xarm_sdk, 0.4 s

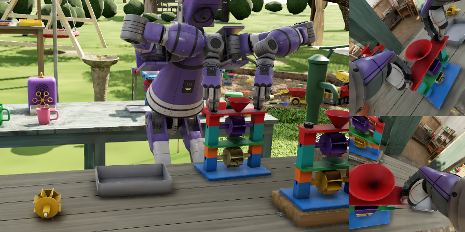R 523 -88 253, 0 0 -100, 91 -41 0, 20, tips 16 29 124, 24 63 126, 6 64 125, -10 40 60. L 521 91 253, 0 -1 -100, -89 45 -1, 18, tips 15 -28 124, 25 -60 126, 6 -63 125, -10 -40 62. Base. Camera 2098 -791 665, -91 32 -25, 32 95 4
right.set_servo_cartesian([523.2, -87.8, 253.1, 179.8, -0.3, 65.5])
right.set_gripper_position(173)
right.move_thumb(16.1, 28.6, 124.5)
right.move_index(24.0, 62.5, 125.8)
right.move_middle(5.6, 63.8, 124.6)
right.move_ring(-9.7, 40.4, 60.3)
left.set_servo_cartesian([521.5, 90.6, 253.1, -179.7, -0.3, -116.6])
left.set_gripper_position(162)
left.move_thumb(14.9, -28.2, 124.4)
left.move_index(24.5, -59.8, 125.7)
left.move_middle(6.3, -63.0, 125.2)
left.move_ring(-10.0, -40.5, 61.9)
base.move(0.0, 0.0, 0.0)

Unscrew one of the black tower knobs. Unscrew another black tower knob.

right.set_servo_cartesian([523.3, -87.9, 253.0, 179.9, -0.1, 103.3])
right.set_gripper_position(39)
right.move_thumb(15.9, 47.7, 118.5)
right.move_index(22.2, 51.9, 122.7)
right.move_middle(5.6, 57.3, 122.6)
right.move_ring(-9.7, 41.0, 57.3)
left.set_servo_cartesian([521.8, 90.6, 253.2, -180.1, -0.4, -76.5])
left.set_gripper_position(28)
left.move_thumb(16.5, -47.1, 118.7)
left.move_index(22.2, -48.5, 122.0)
left.move_middle(5.5, -53.0, 121.3)
left.move_ring(-10.0, -41.0, 57.4)
